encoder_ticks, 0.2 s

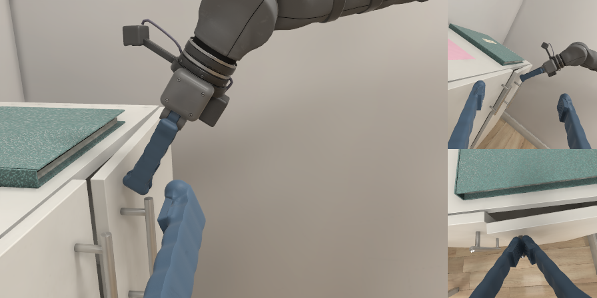R joints 64 -7 -84 50 -145 59 11, 667 170 777, 42 32 -85, 60 -80 -1, 0. L joints -34 43 16 102 -45 47 -100, 435 390 861, 80 -59 -7, -54 -77 34, 124. Camera 215 501 1006, 64 -70 -32, -74 -67 -1
2776,1974,1088,2619,399,2723,2174,0,1663,2538,2228,3208,1532,2581,916,124

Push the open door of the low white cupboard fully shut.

2783,1905,1088,2496,416,2676,2184,0,1663,2538,2228,3208,1532,2582,915,124
